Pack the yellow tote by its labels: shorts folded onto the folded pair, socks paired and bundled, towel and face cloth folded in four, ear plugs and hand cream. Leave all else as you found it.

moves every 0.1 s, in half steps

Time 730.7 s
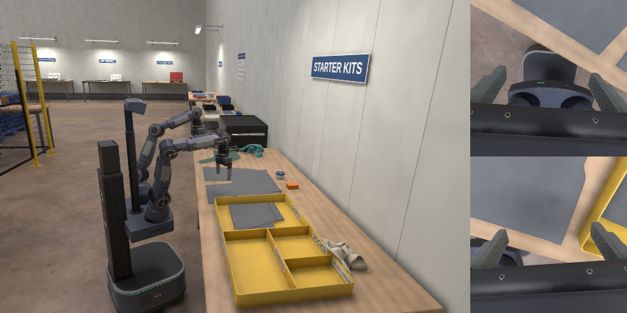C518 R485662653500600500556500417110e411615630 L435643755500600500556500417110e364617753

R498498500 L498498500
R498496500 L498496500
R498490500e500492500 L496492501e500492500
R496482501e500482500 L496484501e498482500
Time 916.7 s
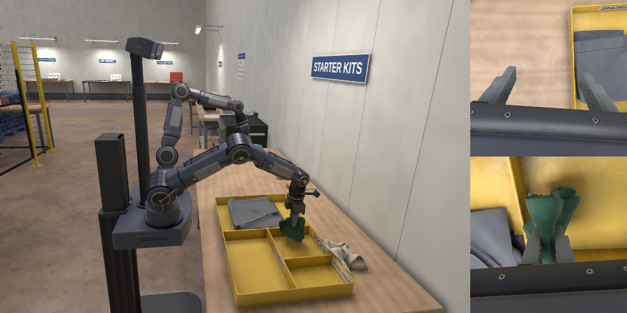C518 R566673541499600509515510402015e502577510 L524614660538593501502500400084e427542643

R500512500508500501500
R500518498512500502500
R499522496514500502500
R500522498516500501500
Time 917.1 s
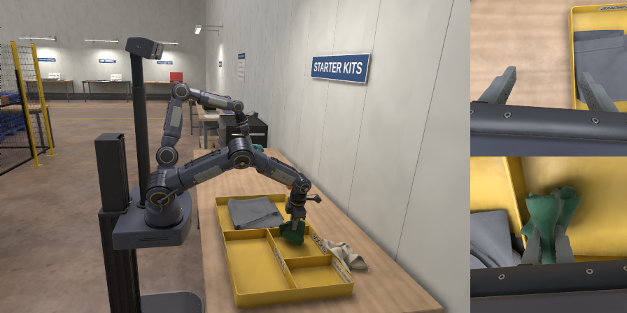C518 R567677541497598518515519403015e504581507 L524614660538593501502500400084e427542643

R500518498516498501500
R499516494516498501500
R500512490517500503500
R500508486517500503500
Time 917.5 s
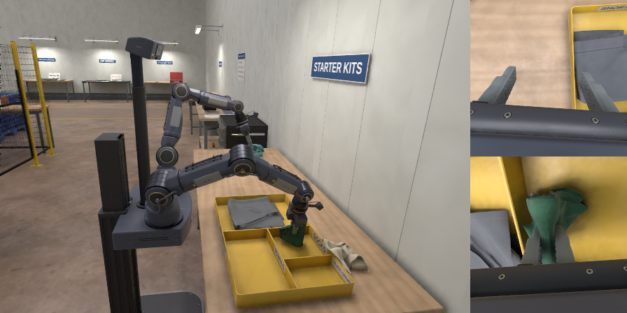C518 R567681540495595530515530406015e505585500 L524614660538593501502500400084e427542643

R501506482516500501500
R500506478516500501500
R502506473517500503500
R503504471517500503500
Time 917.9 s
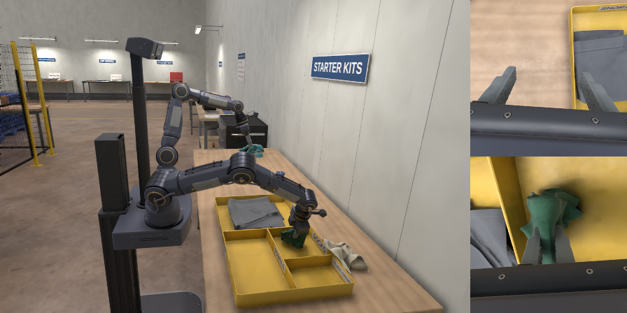C518 R568682535494591540514540410015e505590493 L524614660538593501502500400084e427542643

R503506471516500501500
R503508469514500502500
R501510471514500502500
R503512471514500502500
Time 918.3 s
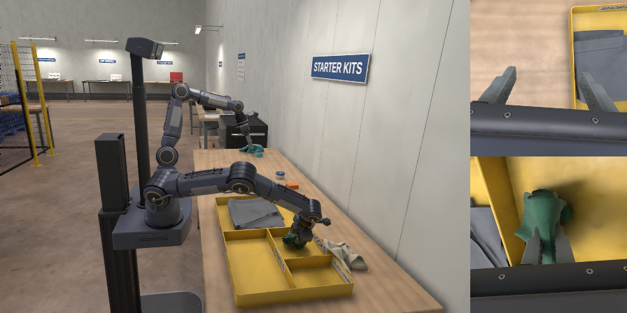C518 R569685528492586551513552415015e505596486 L524614660538593501502500400084e427542643

R503512471514500502500
R502510473512500502500
R499508480508500501500
R498504488506500501500
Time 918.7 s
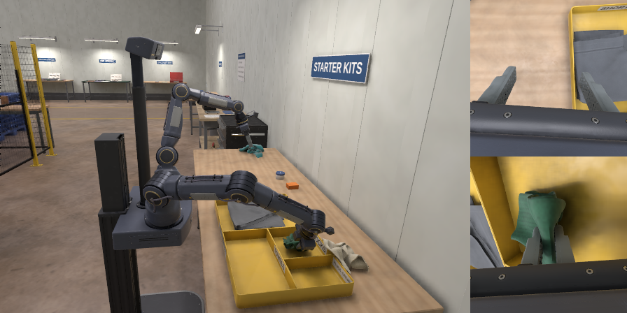C518 R569687523491581558513558420015e505602481 L524614660537593501502500400084e427542643

R499500496
hold
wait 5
R498498500500500500505
hold
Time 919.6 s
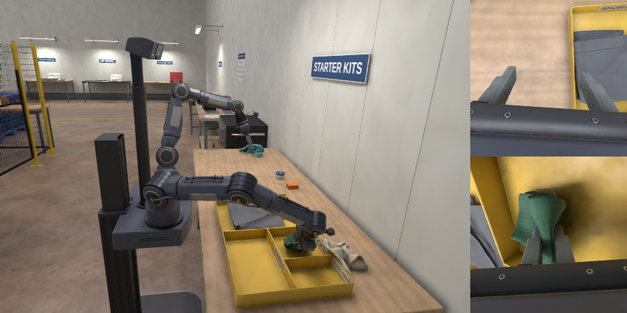C518 R570687523491581558512559420015e506603481 L524614660537593501502500400084e427542643

R498498500500500500511
hold
R498498500500500500514
hold
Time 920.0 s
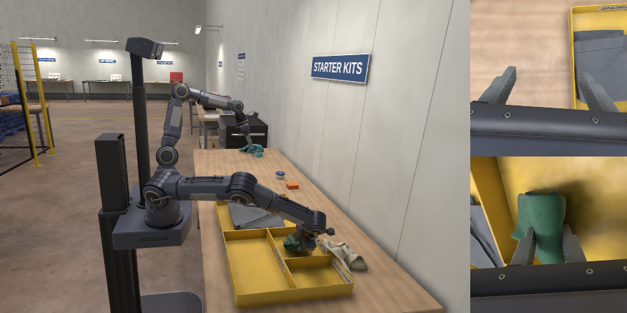C518 R570687523491581558512559420039e506604481 L524614660537593501502500400084e427542643

hold
hold
R498498498500500500507
R497496496
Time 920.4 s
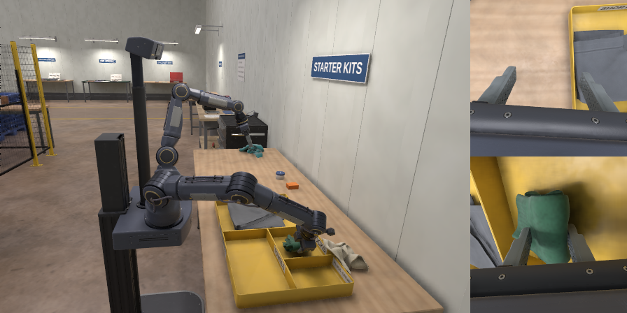C518 R570687523491581558512559420047e506604481 L524614660537593501502500400084e427542643

R499492492498500498503
R501482484
R502472475496500499503
R503464469
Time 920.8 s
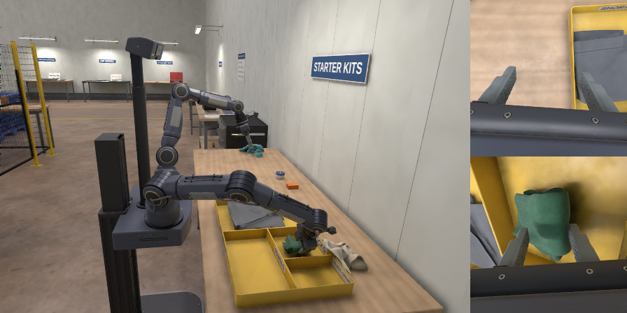C518 R570684519491582556513557419053e505601480 L524614660537593501502500400084e427542643

R501458471496500499504
R502456475494500499500
R500458486491500497504
R499458492485502494500
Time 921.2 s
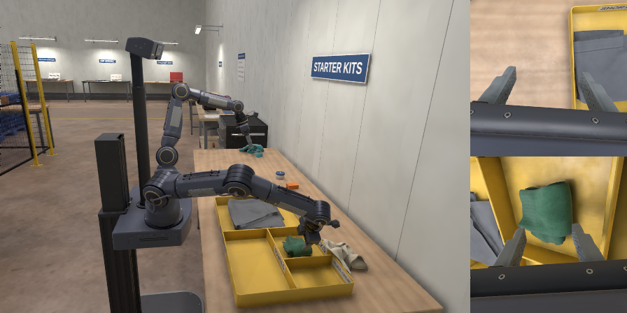C518 R571675514492585553513553416061e503595480 L524614660537593501502500400084e427542643

R495458497478502491504
R494454499476502490500
R492454501476502490504
R490452504476502490500
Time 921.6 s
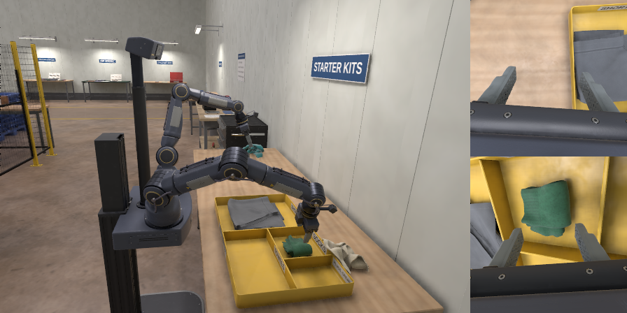C518 R570665513500593537515537408069e498581483 L524614660537593501502500400084e427542643

R487450506476502492504
R483448509476502492500
R482446511476500490504
R482444515476500490500
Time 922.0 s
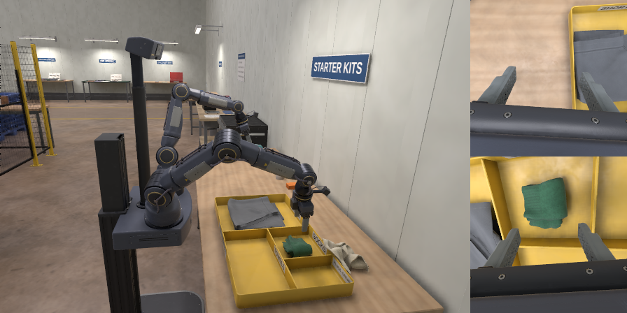C518 R567654515507598520516519403077e491567490 L524614660537593501502500400084e427542643

R481444519476502492503
R483452519481502493500
R484460517485500494500
R487474510491500495500
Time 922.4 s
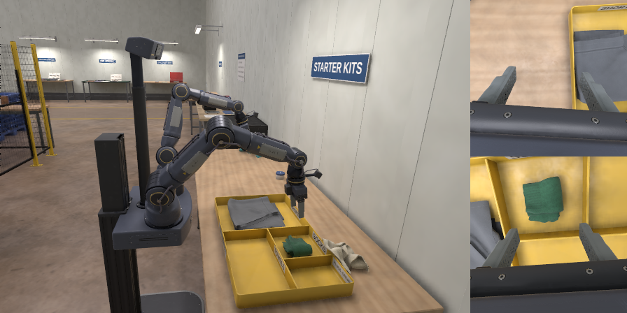C518 R564644519513599505516503401080e485559496 L524614660537593501502500400084e427542643

R493482507493500497500
R496492503
hold
hold
